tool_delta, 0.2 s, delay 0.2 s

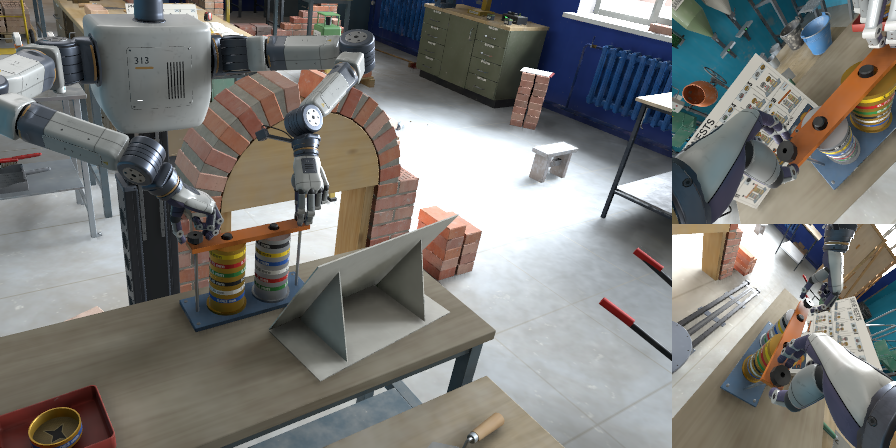R -243 638 1041, 0 100 0, 83 0 55, 40, tips 15 19 124, 24 74 125, 6 74 125, -10 40 66, -21 39 60. L -21 639 1176, 0 100 1, -27 -1 96, 40, tips 15 -19 124, 24 -74 125, 6 -75 125, -10 -40 66, -21 -39 60. Base. Camera 856, 5 49 87, 100 -10 0

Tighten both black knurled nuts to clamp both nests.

R500500501500500396501t500500500m500500500r500500500l500500500 L499499500500501395501t500500500i501500500r500500500l500500500 B500500500
